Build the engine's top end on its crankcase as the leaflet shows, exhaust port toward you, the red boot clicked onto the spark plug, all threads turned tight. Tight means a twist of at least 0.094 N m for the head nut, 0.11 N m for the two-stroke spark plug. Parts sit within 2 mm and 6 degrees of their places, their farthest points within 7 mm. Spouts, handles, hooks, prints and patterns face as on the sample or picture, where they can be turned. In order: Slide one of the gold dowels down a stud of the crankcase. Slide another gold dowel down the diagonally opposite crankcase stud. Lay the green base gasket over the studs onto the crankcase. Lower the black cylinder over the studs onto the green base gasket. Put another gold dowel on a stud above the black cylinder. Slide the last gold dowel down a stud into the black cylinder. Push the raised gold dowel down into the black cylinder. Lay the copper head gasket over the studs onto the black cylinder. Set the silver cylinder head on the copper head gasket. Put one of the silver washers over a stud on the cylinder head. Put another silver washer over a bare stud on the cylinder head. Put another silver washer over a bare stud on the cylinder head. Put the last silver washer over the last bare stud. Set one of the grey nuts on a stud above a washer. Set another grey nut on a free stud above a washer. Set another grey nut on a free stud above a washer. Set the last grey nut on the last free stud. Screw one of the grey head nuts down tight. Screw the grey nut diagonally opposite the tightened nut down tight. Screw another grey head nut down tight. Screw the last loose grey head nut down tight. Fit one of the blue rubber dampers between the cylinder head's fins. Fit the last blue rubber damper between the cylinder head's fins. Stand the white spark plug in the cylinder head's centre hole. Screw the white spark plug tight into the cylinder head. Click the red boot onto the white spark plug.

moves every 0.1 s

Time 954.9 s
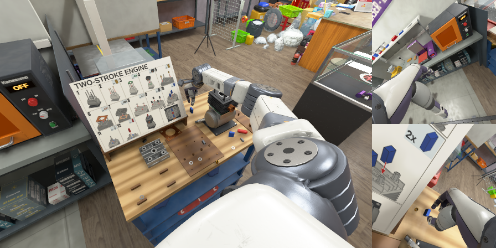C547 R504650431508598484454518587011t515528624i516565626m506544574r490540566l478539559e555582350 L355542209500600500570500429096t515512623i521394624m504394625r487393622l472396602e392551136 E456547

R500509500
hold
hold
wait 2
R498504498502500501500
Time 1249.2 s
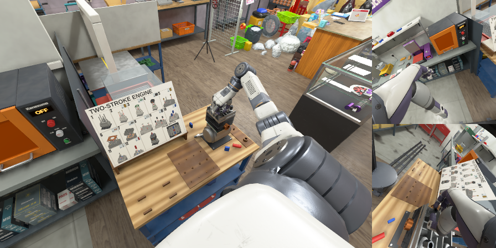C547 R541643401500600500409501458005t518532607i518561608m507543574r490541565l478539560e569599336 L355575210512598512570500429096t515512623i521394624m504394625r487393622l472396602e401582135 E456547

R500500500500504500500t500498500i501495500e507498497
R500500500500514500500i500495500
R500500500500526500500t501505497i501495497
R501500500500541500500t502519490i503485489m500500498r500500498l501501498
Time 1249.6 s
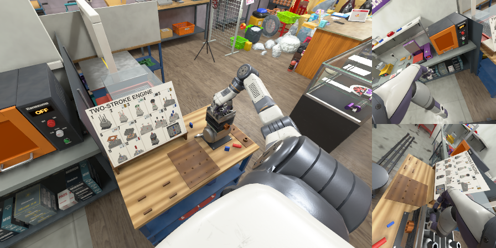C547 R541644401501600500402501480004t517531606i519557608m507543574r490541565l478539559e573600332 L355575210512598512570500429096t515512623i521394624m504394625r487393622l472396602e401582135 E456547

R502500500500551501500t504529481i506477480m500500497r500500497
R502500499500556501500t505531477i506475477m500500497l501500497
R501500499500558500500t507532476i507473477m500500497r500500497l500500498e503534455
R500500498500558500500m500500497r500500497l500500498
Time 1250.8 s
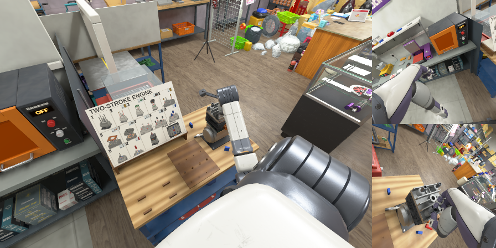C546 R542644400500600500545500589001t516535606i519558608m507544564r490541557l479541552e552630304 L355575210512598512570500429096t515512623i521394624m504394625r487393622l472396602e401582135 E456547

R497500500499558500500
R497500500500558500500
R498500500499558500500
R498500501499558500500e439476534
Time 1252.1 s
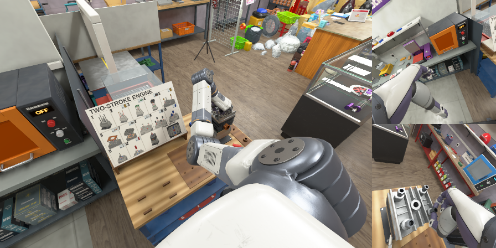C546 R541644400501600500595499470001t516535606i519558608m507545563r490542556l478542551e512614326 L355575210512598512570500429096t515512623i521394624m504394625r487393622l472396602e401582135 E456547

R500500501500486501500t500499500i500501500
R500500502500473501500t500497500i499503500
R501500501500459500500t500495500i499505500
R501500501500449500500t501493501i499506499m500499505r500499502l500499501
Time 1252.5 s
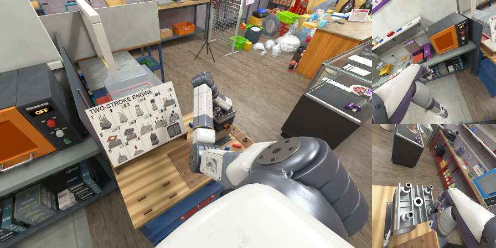C547 R542644400500600500600500500006t516532607i518561608m507545563r490542556l478542551e515620320 L355575210512598512570500429096t515512623i521394624m504394625r487393622l472396602e401582135 E456547

R501500500500444500500t501496500m500500506r500498506l501497503
R501500500500443500500t501499500i499502500m500500506r500500505l500499504e538525467
R501500501500442500500t501501499m499500506r500500503l500499503e555521472
R501500501500442500500i500499500r500500502l500500502
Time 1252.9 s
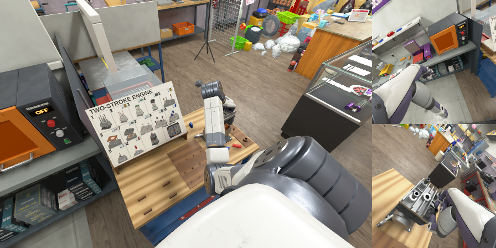C546 R542644400500600500573500568011t517528607i517566608m506544571r490541562l478540555e529630308 L355575210512598512570500429096t515512623i521394624m504394625r487393622l472396602e401582135 E456547

R501500501500442500500m500500503r500500502l501500502e560507482
R501500501500443501500t500501500m500500502r500500502
R501500502500443501500r500500502l501500502
R500500502500443501500r500500502l500500502
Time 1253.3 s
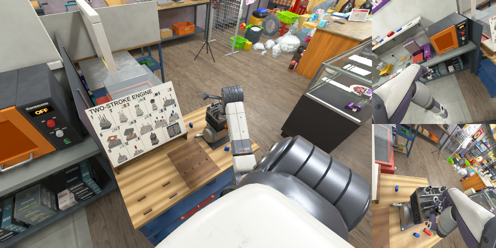C546 R542644401501600500506500600010t517529606i517565608m506544574r490541564l479540557e551630303 L355575210512598512570500429096t515512623i521394624m504394625r487393622l472396602e401582135 E456547

R500500502500442501500
R500500501500443501500r500499501l500500501
R500500501500443501500r500499501e533474524
R500500501499443501500
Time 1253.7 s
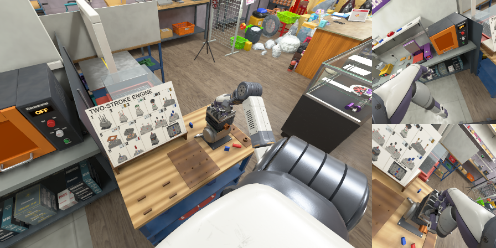C546 R541644401502600501443500582010t517530606i517565608m506544574r490540566l478539559e568622308 L355575210512598512570500429096t515512623i521394624m504394625r487393622l472396602e401582135 E456547

R499499501499442501500
R499499501499443501500
R499500501499443501500e500464545
R500500500499444501500
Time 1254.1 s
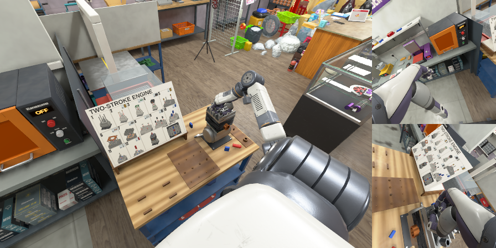C546 R541644401501600500401501512010t517529606i517565608m506544574r490540566l478539559e572610323 L355575210512598512570500429096t515512623i521394624m504394625r487393622l472396602e401582135 E456547

R500499500500451501500
R500498500500461500500
R500499500500476500500
hold
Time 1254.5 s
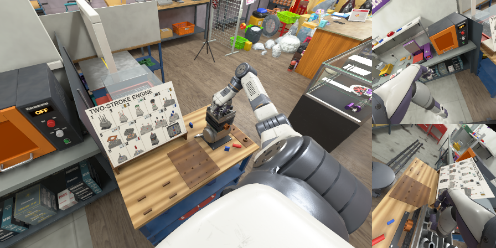C547 R541644401500600500409500460010t517529606i517565608m506544574r490540566l478539559e568599335 L355575210512598512570500429096t515512623i521394624m504394625r487393622l472396602e401582135 E456547

hold
hold
hold
R500500500500501500500t500505500i500495500
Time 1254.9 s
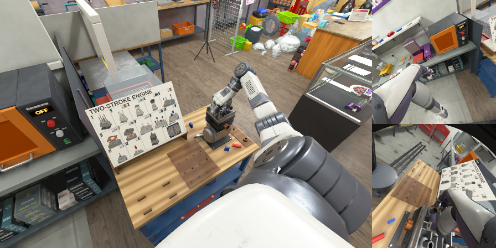C546 R541644401500600500409500458010t517529606i518565608m506544574r490540566l478539559e568599336 L355575210512598512570500429096t515512623i521394624m504394625r487393622l472396602e401582135 E456547

hold
R500500500500502500500i500495500
R500500500500506500500t500497500i500495500
R499501500500523500500i501495500e514513482
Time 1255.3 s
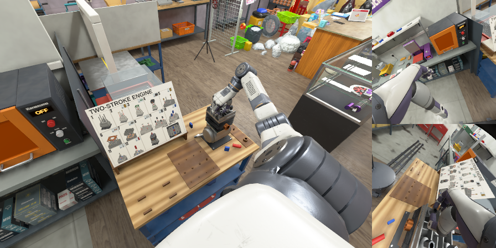C547 R541644401500600500407500463005t517531607i518559608m506543574r490540566l478539559e568600335 L355575210512598512570500429096t515512623i521394624m504394625r487393622l472396602e401582135 E456547

R500501500500542500500t500498499i500499499
R502500500500554500500t502513494i503489493m500500498r500500499l501500499
R503499499500558500500t504526486i505480485m500500497r500500497l501500497e509536454
R502499499501559500500t505532478i505474477m500500497
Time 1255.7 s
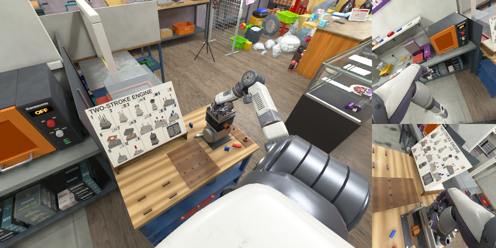C547 R541644401501600499405501531002t516533606i520557607m506544572r490540564l479539557e574610321 L355575210512598512571500429096t515512623i521394624m504394625r487393622l472396602e400582135 E456547

R501499499501559500500t506529479m500500497r500500497
R501500500501559500500t506531477i506472475m500500497r500500497l500500498e486531463
R500500499500559500500m500500497l501500498
R500500499500559500500i507471474m500500497r500500497l501501498
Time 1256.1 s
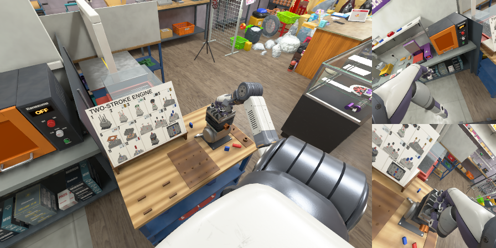C546 R542644401500600500454500589001t516535606i519559608m506544568r490540561l479540555e570622307 L355575210512598512570500429096t515512623i521394624m504394625r487393622l472396602e400582135 E456547

R500500500500558500500m500500497r500501497l500501498e459523486
R499500500500558500500
R499500500500559499500m500500497r500501497l500500498
R499500500500559499500
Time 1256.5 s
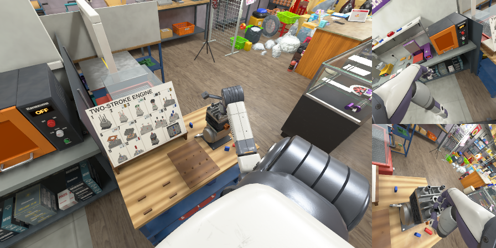C546 R542644401500600500529500596001t516536606i519559608m506544565r490541558l479540552e554630303 L355575210512598512570500429096t515512623i521394624m504394625r487393622l472396602e401582135 E456547

R499500500500557499500
R499500500500548499500i508470473m500501498r500501499l500501499
R499500500499538499500
R499500500499531500500
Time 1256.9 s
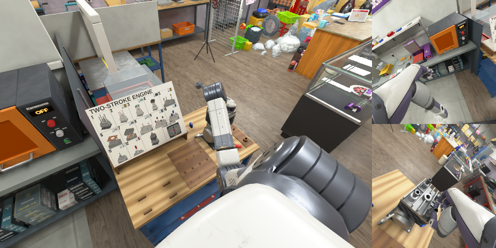C546 R542644400500600501578499563001t516536606i518559608m506545562r490542556l478541551e537630308 L355575210512598512570500429096t515512623i521394624m504394625r487393622l472396602e401582135 E456547

R500500500499529500500r499502499
R500500500500529500500
R499500500500529500500
R499499500500529500500e471486518
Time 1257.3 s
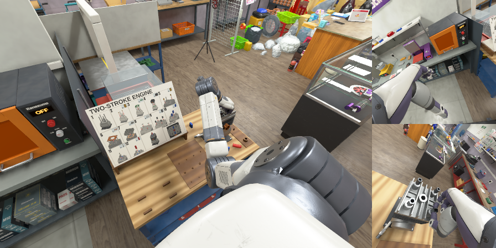C546 R542644400500600501594499534001t516536606i518559608m506545562r490543556l478541551e527626314 L355575210512598512570500429096t515512623i521394624m504394625r487393622l472396602e401582135 E456547

R499499500499529500500
R499500500499529500500
R499500499500529500500
R500499499500529500500e480480520
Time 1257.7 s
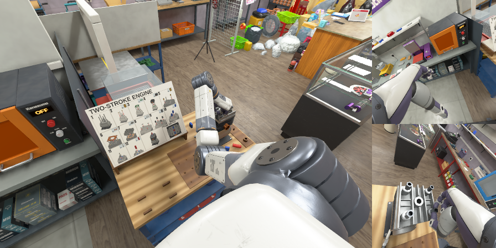C547 R541644400501600501600500491001t516536606i518559608m506545562r490543556l478541551e518620321 L355575210512598512570500429096t515512623i521394624m504394625r487393622l472396602e401582135 E456547

R499499499500527500500e477478519
R499499499500518500500
R499499499500508500500
hold
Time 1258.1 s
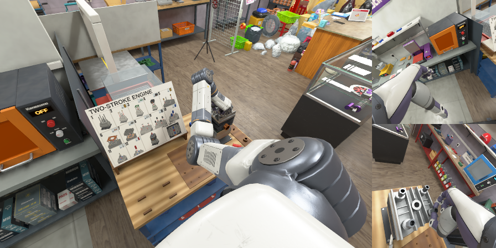C547 R541644400501600500595499470001t516536606i518559608m506545562r490543556l478541551e512614326 L355575210512598512570500429096t515512623i521394624m504394625r487393622l472396602e401582135 E456547

hold
hold
Rt504516490i504482489
R500499499500497501500t500499500i500499500
R500500499500487501500t500498500i500502500
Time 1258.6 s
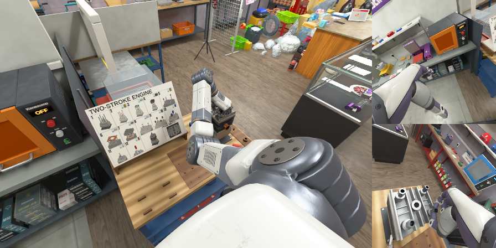C547 R541644400501600500595499470001t516535607i518559608m506545562r490543556l478541551e512614326 L355575210512598512570500429096t515512623i521394624m504394625r487393622l472396602e401582135 E456547

R500500500500474500500t500496500i500505500
R501500500500461500500t500494500i499507500m500499503r500499502l500499502
R501500500500451500500t501495500i499506499m500499507r501496503l501497503
R501500500500447500500t501498500i499502500m500499509r500499505l501498505
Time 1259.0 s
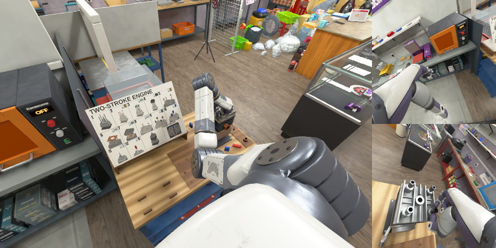C546 R542644400500600500599500515011t516529607i517566608m506544566r490541558l478540553e517622317 L355575210512598512570500429096t515512623i521394624m504394625r487393622l472396602e401582135 E456547

R501500501500445500500i500499500r500499503
R502499501501446500500m500500505r500501505e545520473
R501500501501445500500l500500502
R501500501500446500500e560509482
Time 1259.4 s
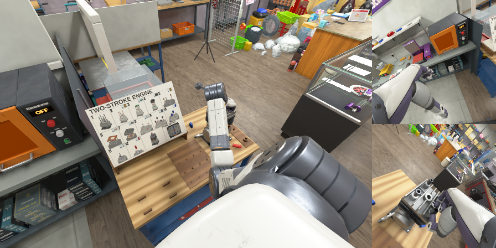C546 R542644400501600500564500577010t517529607i517565608m506543573r490541563l479539557e532630306 L355575210512598512570500429096t515512623i521394624m504394625r487393622l472396602e401582135 E456547

R501500502500446500500r500500502l500500502
R501500502500446501500
R500500502500447501500l501500502
R500499501500453501500r500499501
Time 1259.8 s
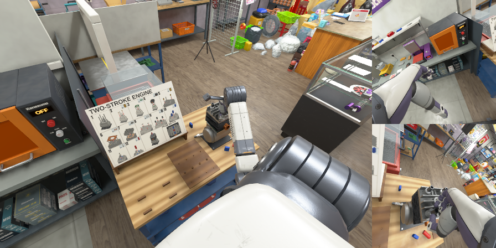C546 R542644401501600500507500600010t517529607i517565608m506543574r490541565l478539559e553630303 L355575210512598512570500429096t515512623i521394624m504394625r487393622l472396602e401582135 E456547

R500499501500463501500
R501500501500478501500
hold
hold
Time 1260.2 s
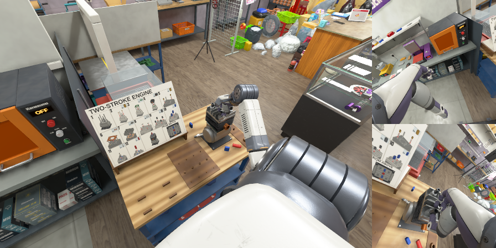C547 R542643401501600500464500593010t517529607i517565608m506543574r490540566l479539560e562627305 L355575210512598512570500429096t515512623i521394624m504394625r487393622l472396602e400582135 E456547

hold
hold
R500500500
hold
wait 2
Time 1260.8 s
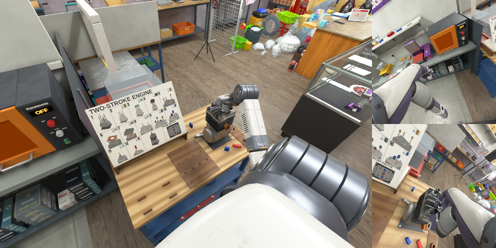C547 R542643401500600500464500593010t517529607i517565608m506543574r490540566l479539560e562627305 L355575210512598512570500429096t515512623i521394624m504394625r487393622l472396602e401582135 E456547

Rt501505500i501494500
R501500499500501500500
Rt500504500i500494500
R501500500500503500500t500497500i501494500
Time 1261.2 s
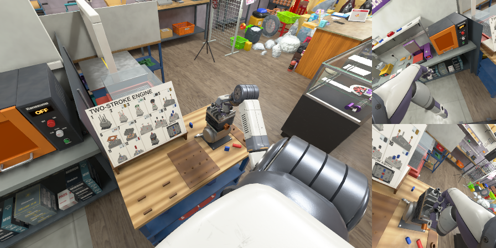C546 R542643401500600500465500594003t518533607i518559609m506543574r490540566l479539560e562627305 L355575210512598512570500429096t515512623i521394624m504394625r487393622l472396602e401582135 E456547

R500500500500511500500t500502498i501494497
R500500500500521500500t502516490i504483488m500500498r500500498l500500498
R500500499500526500500t504527482i506476479m500500497r500500497l500500497
R500499499500528500500t505529479i507474476m500500497r500500497
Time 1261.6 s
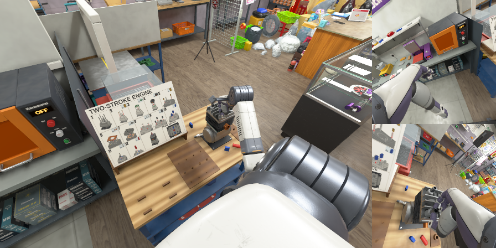C547 R542644401500600500491500600002t517534606i519557608m506543571r490540564l479539557e557629303 L355575210512598512570500429096t515512623i521394624m504394625r487393622l472396602e401582135 E456547

R500499499500528500500t505531478i507471475m500500497r500500497l501500497
R500499499500528500500t506531477m500500497r500500497
R500500499500528500500i507470474m500500497r500500497l501501498
R500500499500528500500i507470473m500500497r500500497l500500498
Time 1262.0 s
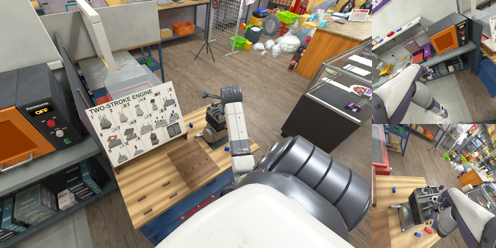C546 R542643401500600500523500597001t516535606i519558609m506543568r490540561l479539555e547631303 L355575210512598512570500429096t515512623i521394624m504394625r487393622l472396602e401582135 E456547

R500500499500528500500
R500500499499528500500t507529476m500500497r500501497l500500498
R500500499499528500500
R500500499499527500500
